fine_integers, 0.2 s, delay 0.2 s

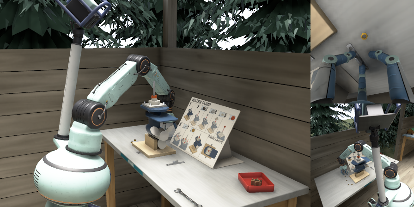R 510 230 737, 0 -8 -100, 89 46 -4, 37, tips 0 -27 146, 23 13 147, -23 13 146. Base. Camera -430 -1376 1313, 46 87 -20, 88 -47 0
50993,23031,73673,16117,26501,-1021,3703,0,-2694,14630,2268,1312,14660,-2299,1300,14602,0,0,0

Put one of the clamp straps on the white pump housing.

51002,23023,73670,16114,26497,-1020,2964,0,-2536,14638,1630,885,14668,-2263,1321,14621,12,-1,0
